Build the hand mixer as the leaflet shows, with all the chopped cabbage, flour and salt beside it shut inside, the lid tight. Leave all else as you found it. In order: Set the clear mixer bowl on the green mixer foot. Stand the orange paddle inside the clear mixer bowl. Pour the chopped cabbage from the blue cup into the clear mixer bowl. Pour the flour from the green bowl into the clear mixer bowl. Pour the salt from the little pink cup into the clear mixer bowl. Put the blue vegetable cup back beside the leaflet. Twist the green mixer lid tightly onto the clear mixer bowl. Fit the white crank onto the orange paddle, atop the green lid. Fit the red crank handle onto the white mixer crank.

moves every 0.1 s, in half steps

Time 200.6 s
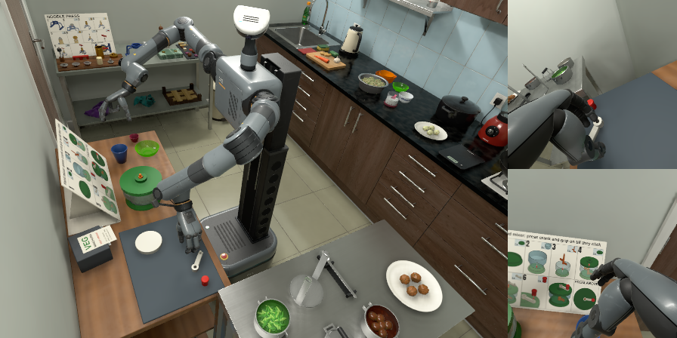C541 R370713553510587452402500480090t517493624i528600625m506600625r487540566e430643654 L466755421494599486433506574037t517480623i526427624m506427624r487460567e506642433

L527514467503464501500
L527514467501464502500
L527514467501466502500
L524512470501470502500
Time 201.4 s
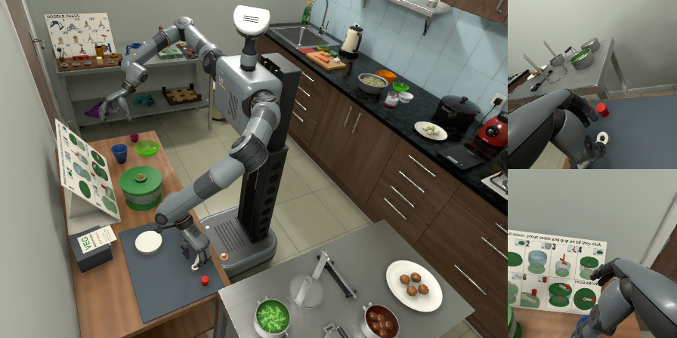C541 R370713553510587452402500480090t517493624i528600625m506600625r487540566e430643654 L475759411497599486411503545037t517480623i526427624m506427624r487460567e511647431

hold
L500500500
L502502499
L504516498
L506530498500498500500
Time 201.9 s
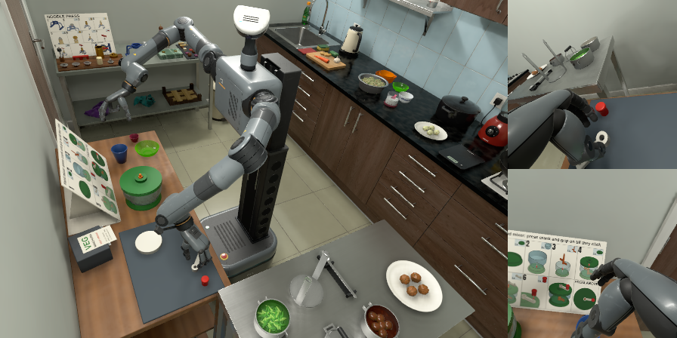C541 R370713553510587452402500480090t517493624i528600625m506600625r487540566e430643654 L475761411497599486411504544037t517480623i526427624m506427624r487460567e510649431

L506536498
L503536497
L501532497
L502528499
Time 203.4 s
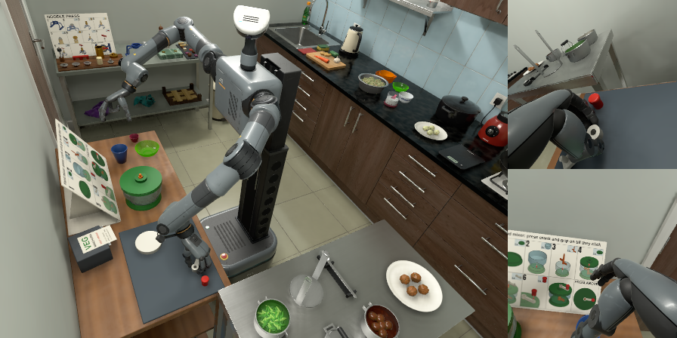C541 R370713553510587452402500480090t517493624i528600625m506600625r487540566e430643654 L476770410497599486410504544025t517474623i525433625m506432624r487460567e507655432

Lt500496500i500504500m500504500
Lt500496500i500504500m500504500
Lt500501500i500505500m500505500
Lt501491498i500504499m500504499r500500499
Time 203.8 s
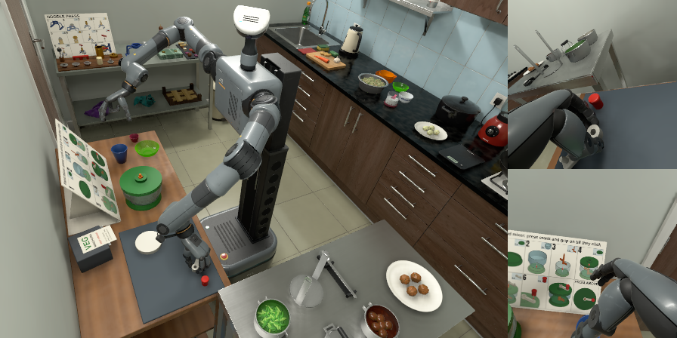C541 R370713553510587452402500480090t517493624i528600625m506600625r487540566e430643654 L476770410497599486410504544020t517473624i525437625m506437625r487460567e507655432

Lt503470488i499513495m500512494r500500497
Lt507453475i498521490m500519489
Lt507452472i498524489m500522487r500500497
Li498526488m500525486r500500497
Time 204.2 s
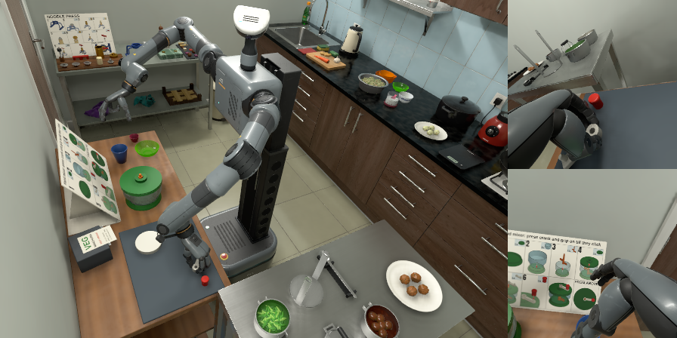C541 R370713553510587452402500480090t517493624i528600625m506600625r487540566e430643654 L476770410497599486410504544015t515468622i525437624m506436624r487460564e507655432

Lr500500497
Lt509454473r500500497
Lr500500497
L500498500
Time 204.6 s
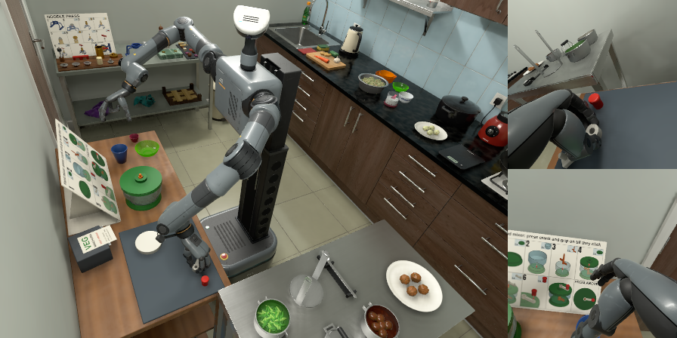C541 R370713553510587452402500480090t517493624i528600625m506600625r487540566e430643654 L476770410497599486410504544015t515468622i525437624m506436624r487460560e507655432

L500482500r500499497
L500462500e508468499
L495446509499506498500
R501500502 L486442519499514498500t511454472r500499499
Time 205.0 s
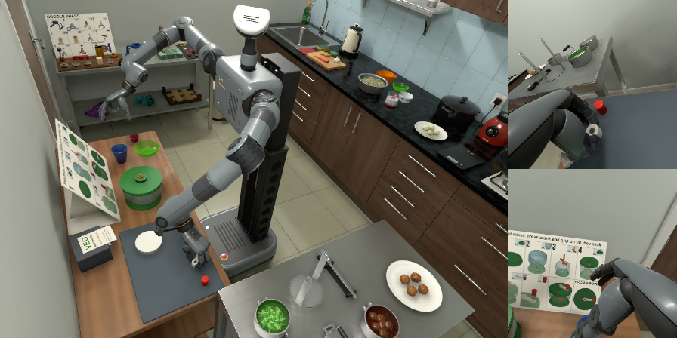C541 R370713552510587452402500480090t517493624i528600625m506600625r487540566e430643654 L475761411497599486412504547015t515468622i525437624m506436624r487459557e508649431

L477456529500524500500
L469474539500532500500
L466484543500534500500
L464484543500534500500
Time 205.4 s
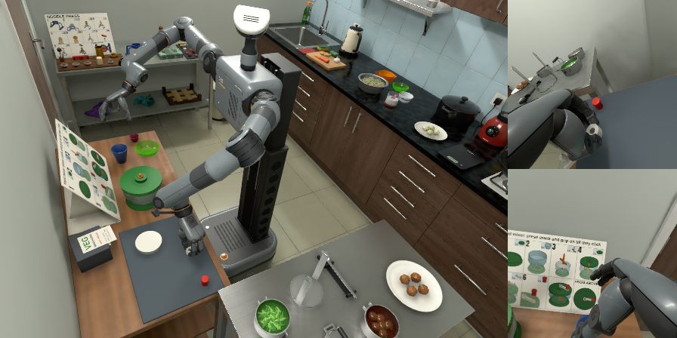C541 R370713553510587452402500480090t517493624i528600625m506600625r487540566e430643654 L468756419494599487425504566015t516468622i525437624m506436624r487458557e508644432

L465484545500536500500
L465484545500536500500
L465484545502536499500
L465484545502536499500
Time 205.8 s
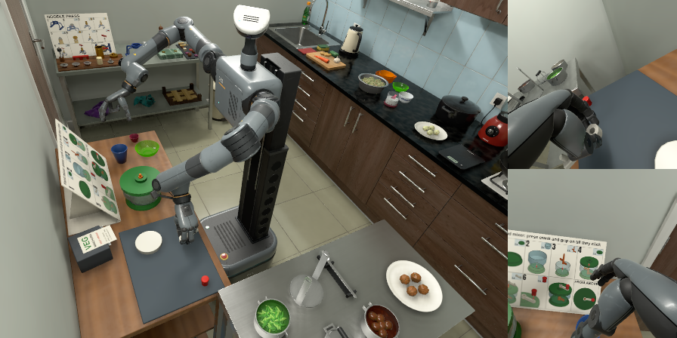C541 R370713553510587452402500480090t517493624i528600625m506600625r487540566e430643654 L460752430491599490446504584015t516468622i525437624m506436624r487458557e504641434

L464484543500534500500
L466484543500534500500
L466484543500536500500
L464484543500536500500e479482511
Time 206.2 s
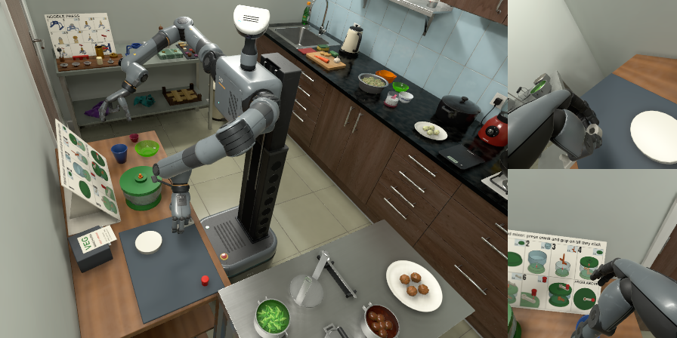C541 R370713553510587452402500480090t517493624i528600625m506600625r487540566e430643654 L452749439489599493470504595015t516468622i525437624m506436624r487458557e501638436

L464484543500534500500e476482515
L464484543500534500500
L464484543500536500500
L467484544501536502500
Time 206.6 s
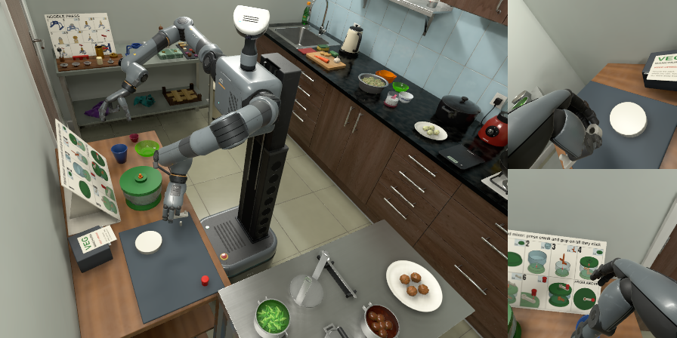C541 R370713553510587452402500480090t517493624i528600625m506600625r487540566e430643654 L444745449488599496497504600015t516468622i525437624m506436624r487458557e496635439

L466484543503534501500
L464484543502536499500
L464482543500536500500
L466484543500536500500
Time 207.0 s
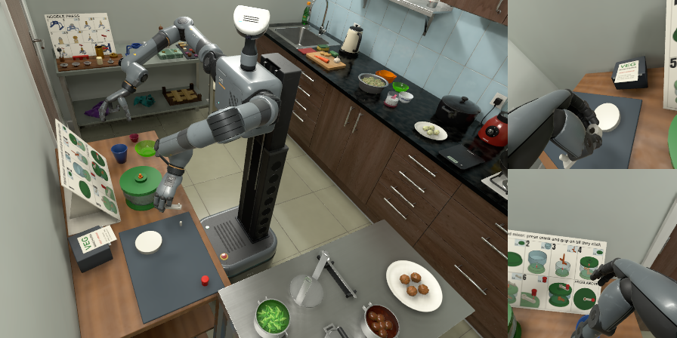C541 R370713553510587452402500480090t517493624i528600625m506600625r487540566e430643654 L437742459487599500523503597015t516468622i525437624m506436624r487458557e493632441

L466484543500534500500
L464484543501534502500
L464484543501536502500
L464482543500536500500
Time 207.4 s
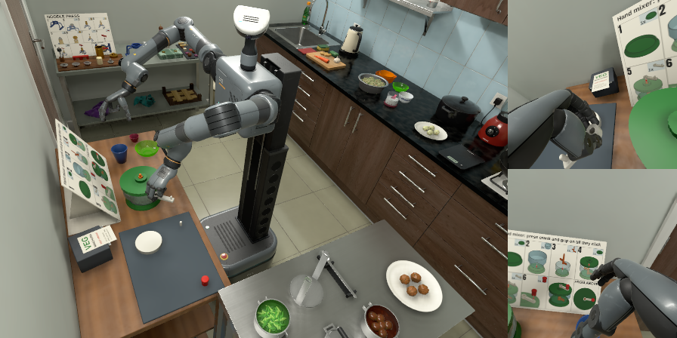C541 R370713553510587452402500480090t517493624i528600625m506600625r487540566e430643654 L429738469488599503549503587015t516468622i525437624m506436624r487458557e490629443

L464482543502536499500t510455473i498527488m500526485r500499499e487482514
L464484543502534499500
L464484543501534502500
L464484543501536502500
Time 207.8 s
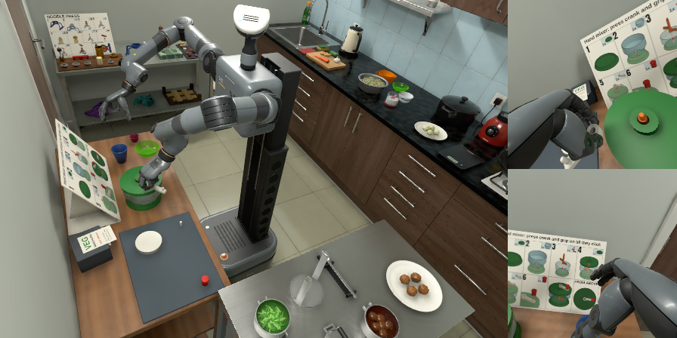C541 R370713553510587452402500480090t517493624i528600625m506600625r487540566e430643654 L421735479489599507570502571015t518468623i525437624m506437624r486457556e487626446

L463482541500536500500
L464484543502534499500
L465484545503536501500
L464484543501536502500
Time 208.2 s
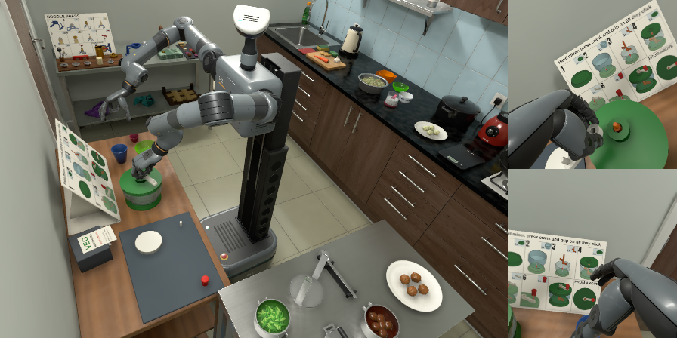C541 R370713553510587452402500480090t517493624i528600625m506600625r487540566e430643654 L413731488492599510587502550015t519468623i525437625m506437624r486457556e485624449

L465484541500534500500
L468490537500530500500
L479510526501520502500
L490526513503510501500e482514510
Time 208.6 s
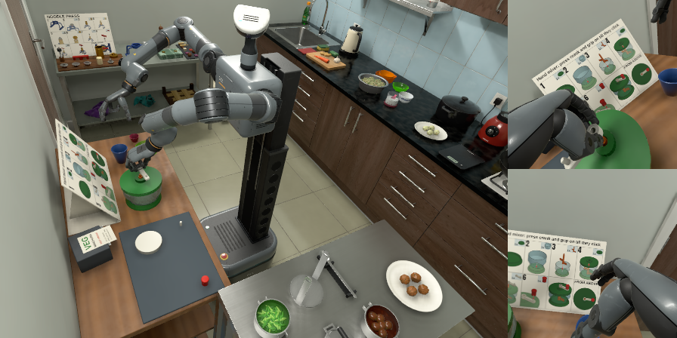C541 R370713553510587452402500480090t517493624i528600625m506600625r487540566e430643654 L407732495494599511595502532015t519468623i525437625m506437624r486457556e481624452

L497522503502504499500e489512505
Le496504502
Lt506455473
hold
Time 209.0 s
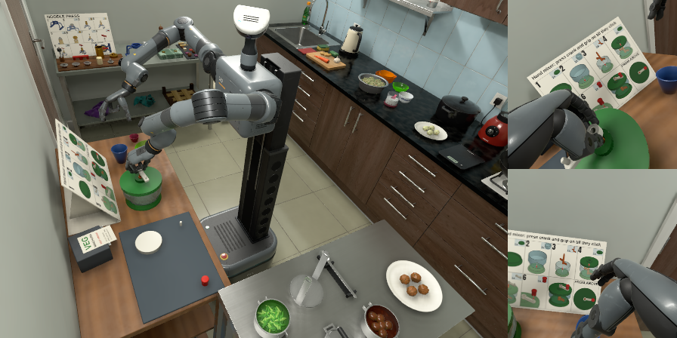C541 R370713553510587452402500480090t517493624i528600625m506600625r487540566e430643654 L407734495495599512595501531015t518468623i525437625m506437624r486457556e480626453

hold
hold
L502504499494500502500
L503506497492500506500
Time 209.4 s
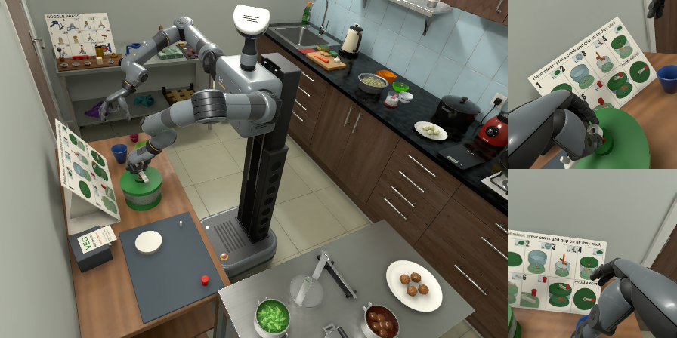C541 R370713553510587452402500480090t517493624i528600625m506600625r487540566e430643654 L407734495493599509595503531015t518468623i525437624m506437624r486457556e480626453

L503508497490500506500
L503510497490500506500
L502514499491500504500
L502516499496500502500
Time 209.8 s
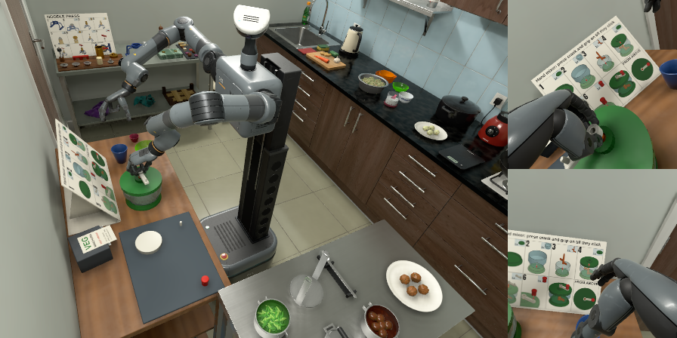C541 R370713553510587452402500480090t517493624i528600625m506600625r487540566e430643654 L407737495490599503595509531015t518468623i525437624m506437624r486457556e478628454

L500518500
L500518500
hold
hold
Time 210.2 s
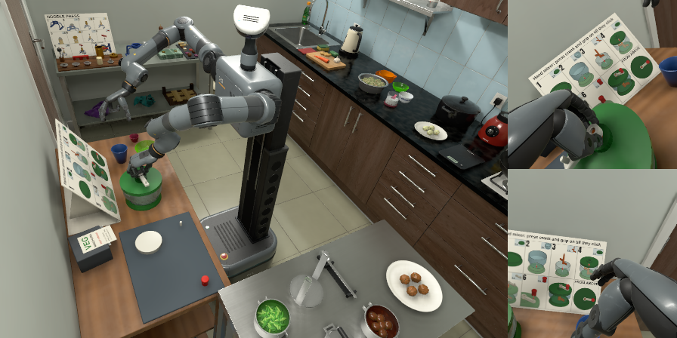C541 R370713553510587452402500480090t517493624i528600625m506600625r487540566e430643654 L407739495489599503595509531015t518468623i525437625m506437624r486457556e477630454

L502502499t506455474
hold
hold
L499514498
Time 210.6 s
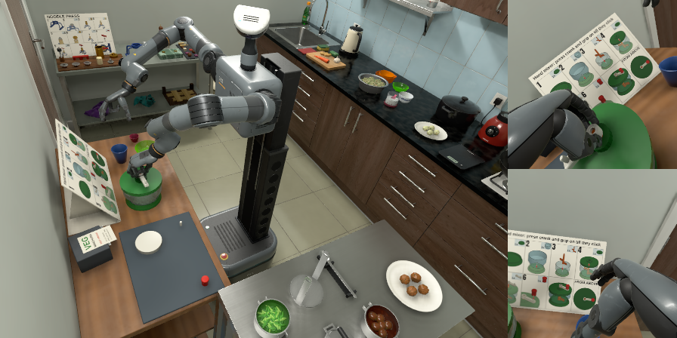C541 R370713553510587452402500480090t517493624i528600625m506600625r487540566e430643654 L407739495489599503595509531015t517468623i525437624m506437624r486457556e477630453

L500524500
L504534498
L503542497t508454472i498526488m500524487
L501542497
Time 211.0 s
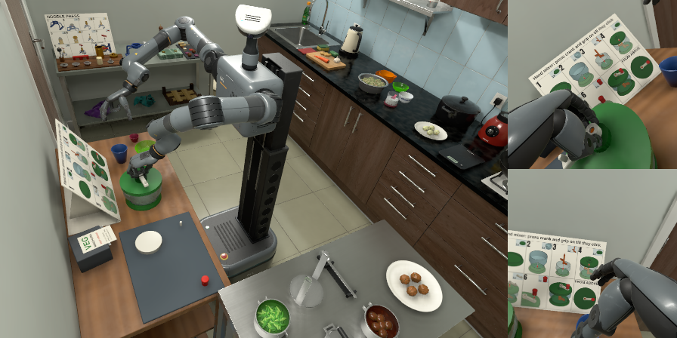C541 R371712553510587452402500480090t517493624i528600625m506600625r487540566e430643654 L407740495488599503595511531015t517468622i525437624m506436624r486457556e476632453

hold
L503538497
hold
hold
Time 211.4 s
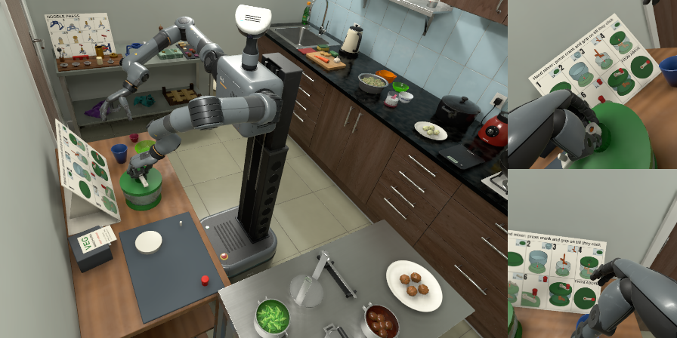C541 R371712553510587452402500480090t517493624i528600625m506600625r487540566e430643654 L407741495488599503595511531015t517467622i525436624m506436624r486457556e476632453

L503526497
L503512497
L501502497
L499492498
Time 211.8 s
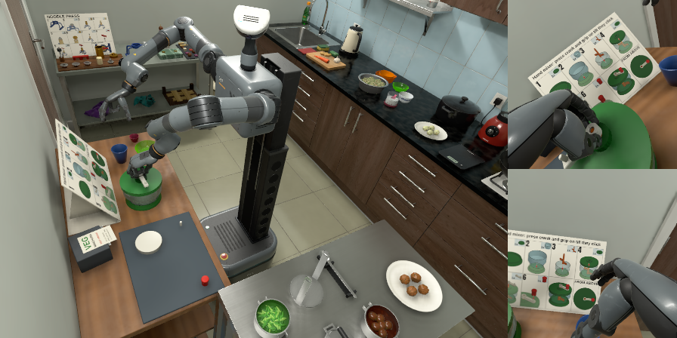C541 R370713553510587452402500480090t517493624i528600625m506600625r487540566e430643654 L407740495489599503595509531015t516467622i525436624m506436624r486457556e477631453

L500492500
hold
L502496499
hold
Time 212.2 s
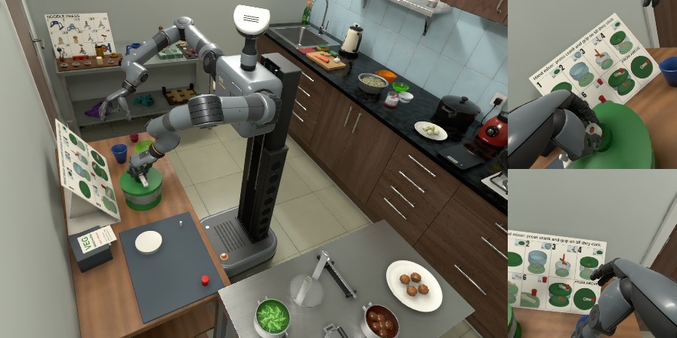C541 R370713553510587452402500480090t517493624i528600625m506600625r487540566e430643654 L407739494490599503595509531015t516468622i525436624m506436624r486457556e477630453

hold
hold
hold
hold
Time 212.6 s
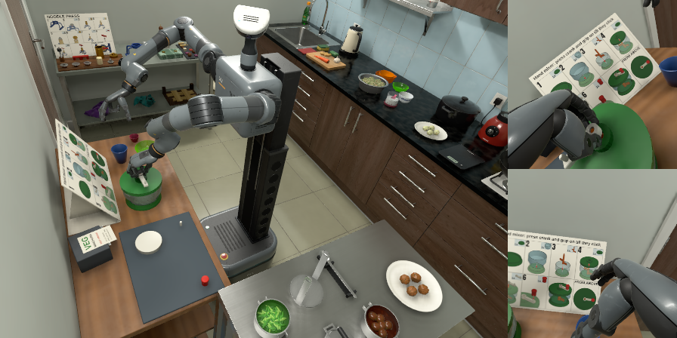C541 R370713553510587452402500480090t517493624i528600625m506600625r487540566e430643654 L407739494490599503595509531015t516467622i525436624m506436624r486457556e477630453

hold
hold
hold
hold
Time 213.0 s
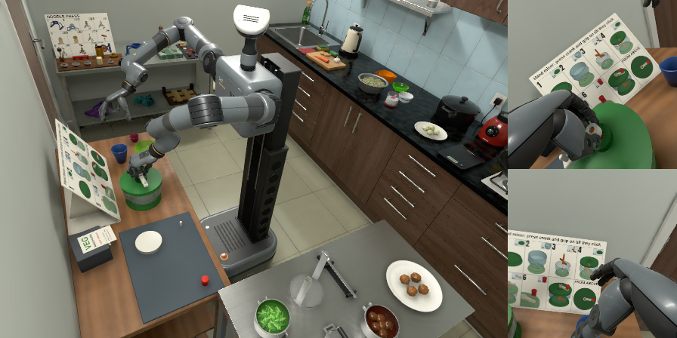C541 R370713553510587452402500480090t517493624i528600625m506600625r487540566e430643654 L407739494490599503595509531015t516467622i525436624m506436624r486457556e477630453

hold
hold
hold
hold
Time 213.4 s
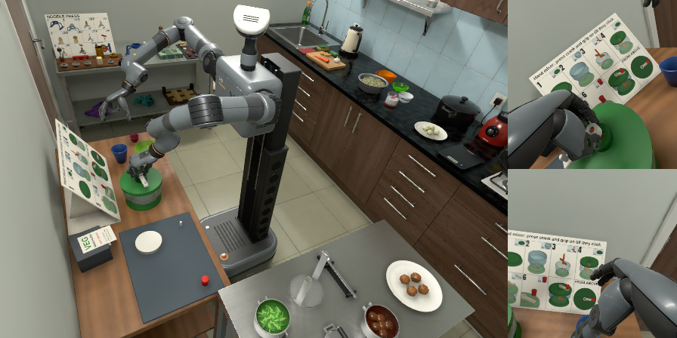C541 R370713553510587452402500480090t517493624i528600625m506600625r487540566e430643654 L407739494490599503595509531015t516467622i525436624m506436624r486457556e477630453

hold
hold
hold
hold
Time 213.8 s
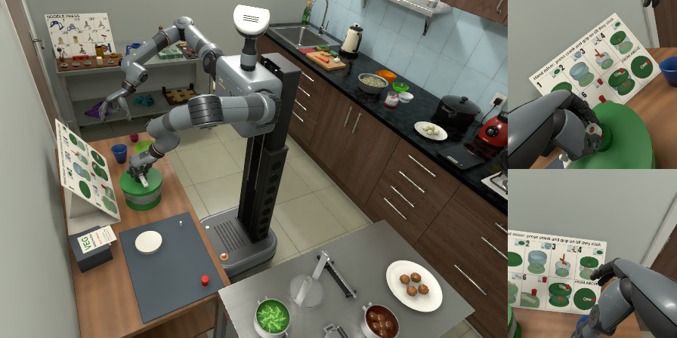C541 R370713553510587452402500480090t517493624i528600625m506600625r487540566e430643654 L407739494490599503595509531015t516467622i525436624m506436624r486457556e477630453

hold
hold
hold
hold
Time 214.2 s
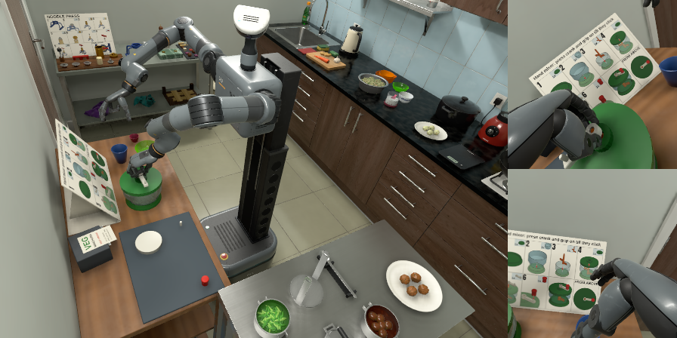C541 R370713553510587452402500480090t517493624i528600625m506600625r487540566e430643654 L407739494490599503595509531015t516467622i525436624m506436624r486457556e477630453

hold
hold
hold
hold
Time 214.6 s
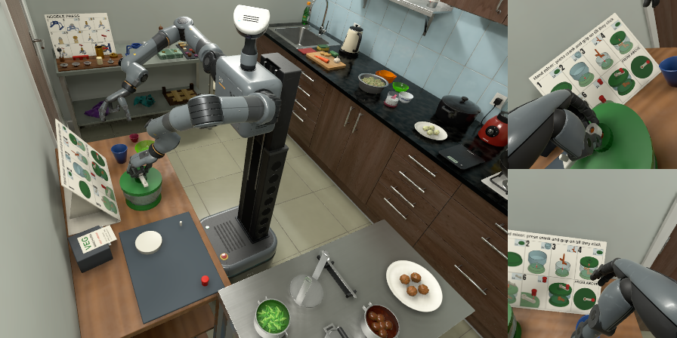C541 R370713553510587452402500480090t517493624i528600625m506600625r487540566e430643654 L407739494490599503595509531015t516467622i525436624m506436624r486457556e477630453

hold
hold
hold
hold
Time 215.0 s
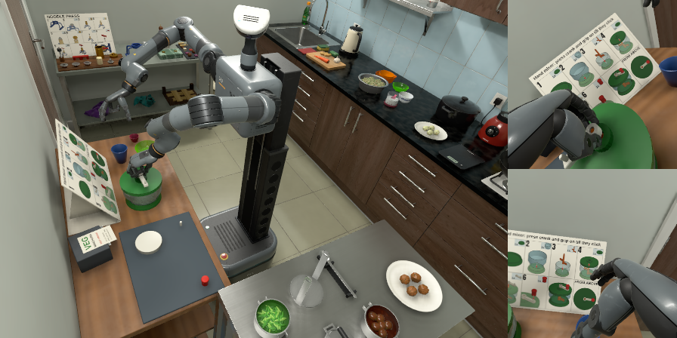C541 R370713553510587452402500480090t517493624i528600625m506600625r487540566e430643654 L407739494490599503595509531015t516467622i525436624m506436624r486457556e477630453

hold
hold
hold
hold
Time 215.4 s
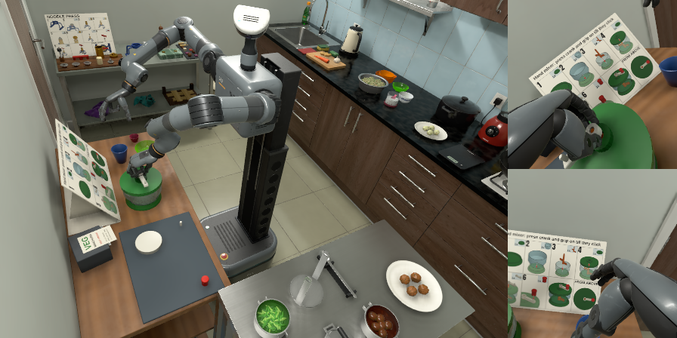C541 R370713553510587452402500480090t517493624i528600625m506600625r487540566e430643654 L407739494490599503595509531015t516467622i525436624m506436624r486457556e477630453

hold
hold
hold
hold
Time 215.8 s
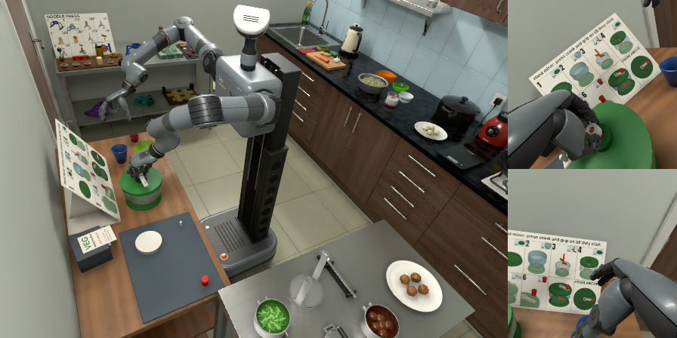C541 R370713553510587452402500480090t517493624i528600625m506600625r487540566e430643654 L407739494490599503595509531015t516467622i525436624m506436624r486457556e477630453

hold
hold
hold
L500502500t507461480i498522491m500521490
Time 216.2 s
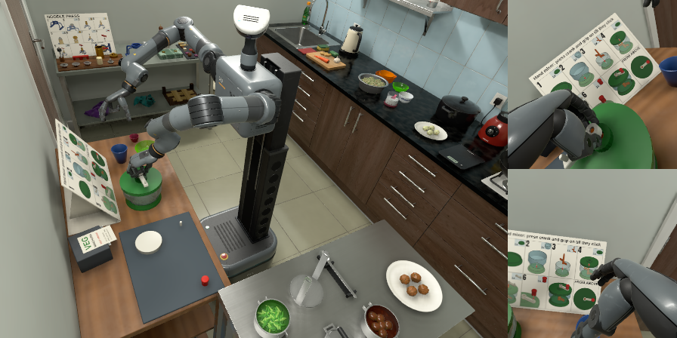C541 R370713553510587452402500480090t517493624i528600625m506600625r487540566e430643654 L407739494490599503595509531015t516468622i525436624m506436624r486457556e477630453

L500504500t502484495i499509498m500508497
L500504500t500501500i500499500m500499500
L500504500i500499500
Lt500501500i500498500m500498500
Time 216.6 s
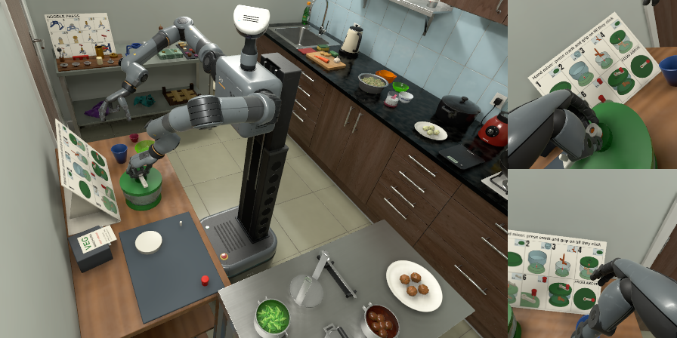C541 R370713553510587452402500480090t517493624i528600625m506600625r487540566e430643654 L407740494490599503595509531020t516470623i525434625m506434625r486457556e477631453

Lt500501500i500498500m500498500
Lt500505500i500495500m500495500r500500501
Lt501512500i501490500m500490500r500501505
Lt501510501i501493500m500493500r500503506
